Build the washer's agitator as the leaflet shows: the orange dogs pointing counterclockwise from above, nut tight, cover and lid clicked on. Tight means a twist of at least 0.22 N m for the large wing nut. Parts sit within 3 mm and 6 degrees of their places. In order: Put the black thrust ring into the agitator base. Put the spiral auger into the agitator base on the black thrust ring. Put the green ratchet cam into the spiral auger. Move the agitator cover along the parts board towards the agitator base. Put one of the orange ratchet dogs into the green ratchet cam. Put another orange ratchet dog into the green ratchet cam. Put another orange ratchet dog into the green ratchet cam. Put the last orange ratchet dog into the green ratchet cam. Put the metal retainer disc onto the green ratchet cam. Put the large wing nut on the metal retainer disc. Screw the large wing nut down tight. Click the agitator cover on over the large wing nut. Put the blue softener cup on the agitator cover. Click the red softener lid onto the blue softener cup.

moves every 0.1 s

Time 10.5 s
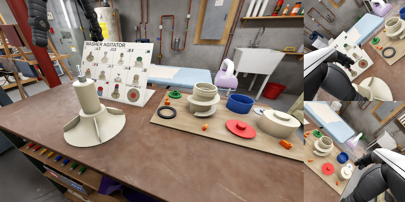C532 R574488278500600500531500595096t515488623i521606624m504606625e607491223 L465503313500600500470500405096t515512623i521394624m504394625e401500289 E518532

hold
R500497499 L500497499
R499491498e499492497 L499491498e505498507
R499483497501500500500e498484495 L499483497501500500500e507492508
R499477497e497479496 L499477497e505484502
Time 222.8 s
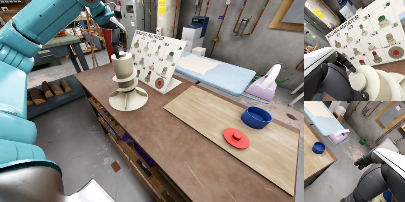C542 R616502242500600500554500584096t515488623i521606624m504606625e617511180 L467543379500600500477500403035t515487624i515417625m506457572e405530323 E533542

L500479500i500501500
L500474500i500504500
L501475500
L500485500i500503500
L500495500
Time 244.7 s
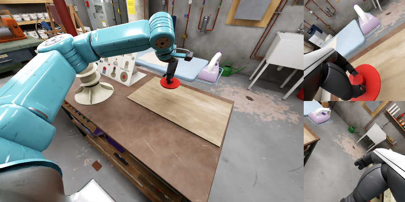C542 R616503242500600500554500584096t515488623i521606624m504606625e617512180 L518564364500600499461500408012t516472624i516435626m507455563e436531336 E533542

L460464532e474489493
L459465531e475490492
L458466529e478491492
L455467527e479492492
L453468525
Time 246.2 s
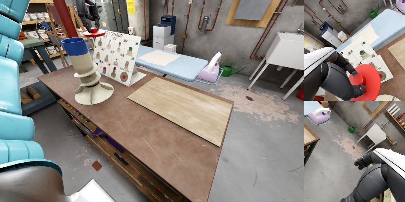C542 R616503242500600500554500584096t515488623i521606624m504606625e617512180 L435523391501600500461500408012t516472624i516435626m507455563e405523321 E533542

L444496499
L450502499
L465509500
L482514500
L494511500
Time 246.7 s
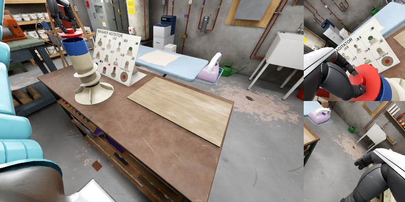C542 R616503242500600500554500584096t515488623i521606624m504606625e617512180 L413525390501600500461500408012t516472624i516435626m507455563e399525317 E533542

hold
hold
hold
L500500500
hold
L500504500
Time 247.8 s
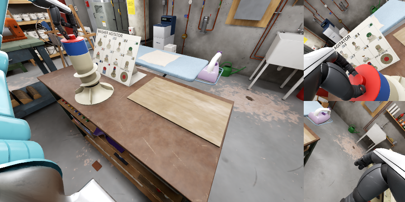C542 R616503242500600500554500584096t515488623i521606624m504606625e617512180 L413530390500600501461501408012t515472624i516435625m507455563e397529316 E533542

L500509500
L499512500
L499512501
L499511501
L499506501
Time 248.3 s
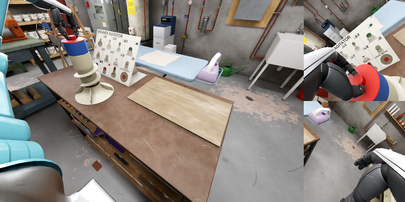C542 R616503242500600500554500584096t515488623i521606624m504606625e617512181 L413530390501600501461501408012t515472624i515434626m507455563e396529316 E533542

L499502501
L499501501
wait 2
L500501500
Lt500491497i501510497
Lt500497499i500503499
Lt500501500i500499500
Lt500501500
Lt500502500i500498500
Lt500502500i500498500
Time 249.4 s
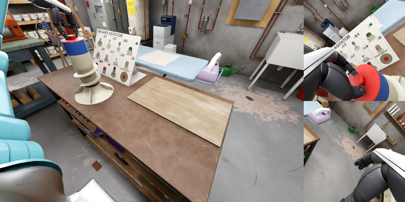C542 R616503242500600500554500584096t515488623i521606624m504606625e617512180 L413530390500600500461500408015t515474624i515433625m507455563e396529316 E533542

Lt500506500i500494500m500500502
Li500492500m500501506
Li500492500
Li500493500m500500506
L500499500m500500506
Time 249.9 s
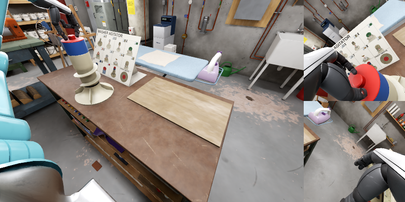C542 R616503242500600500554500584096t515488623i521606624m504606625e617512180 L413530390500600500461500408024t515479624i515425625m507456569e396529316 E533542

L500490500
L503482499i499501500
L514483492i500503500
L525490484i500504500m500500501
L532495478
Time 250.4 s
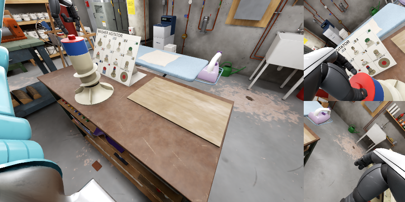C542 R616503242500600500554500584096t515488623i521606624m504606625e617512180 L420524385500600500461500408024t515480624i515426625m507456574e398527317 E533542

L536498476e494503495
L537498475e496501497
L536498476e498500498
L531499480
L523500485
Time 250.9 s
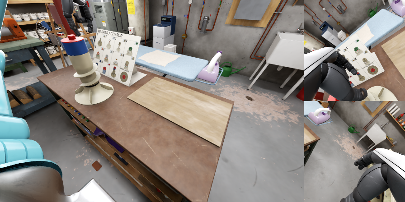C542 R616502242500600500554500584096t515488623i521606624m504606625e617511180 L438523373500600501461500408023t515480624i515427625m507456574e396528315 E533542

L512500492
hold
hold
L500500500
hold
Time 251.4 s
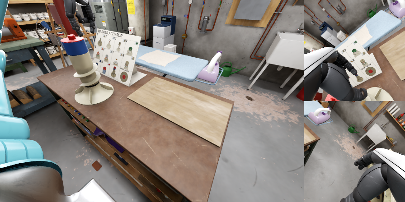C542 R616502242500600500554500584096t515488623i521606624m504606625e617511180 L440523372500600500461500408023t515480624i515427625m507456574e396528316 E533542

hold
hold
hold
hold
hold
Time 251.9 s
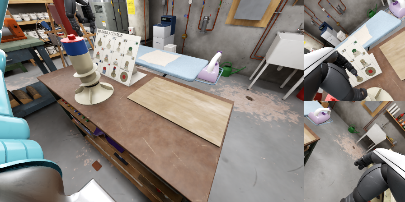C542 R616502242500600500554500584096t515488623i521606624m504606625e617511180 L440523372500600500461500408023t515480624i515427625m507456574e397528316 E533542

done
